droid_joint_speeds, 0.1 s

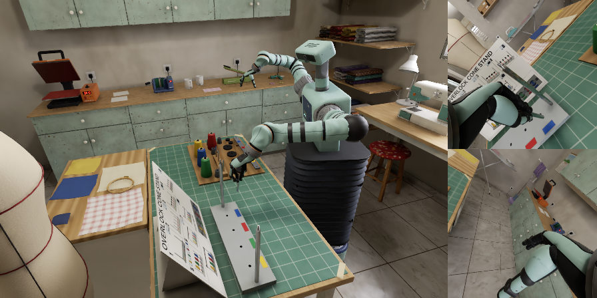R joints 135 116 -103 128 -129 102 -150, 400 -399 1141, 0 0 -100, 91 -42 0, 81, tips 13 -10 103, 18 89 104, 3 90 105. L joints 35 109 -31 104 100 -60 57, 481 504 1031, 0 -1 -100, -95 -32 0, 0, tips 12 -32 105, 20 -41 105, 6 -46 105. Torso joints 230. Base. Camera 488 1316 1607, 5 -88 -48, -100 -3 -4

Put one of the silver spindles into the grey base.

[0.00, 0.02, 0.01, 0.01, 0.00, 0.01, -0.01, 0.00, 0.000, 0.000, 0.000, 0.000, 0.000, 0.000, 0.000, 0.000, 0.000, 0.15, -0.72, -0.05, -0.72, -0.30, -0.11, -0.41, 1.00, 0.000, 0.000, 0.000, 0.000, 0.000, 0.000, 0.000, 0.000, 0.000, 0.000, 0.000, 0.000, 0.00]
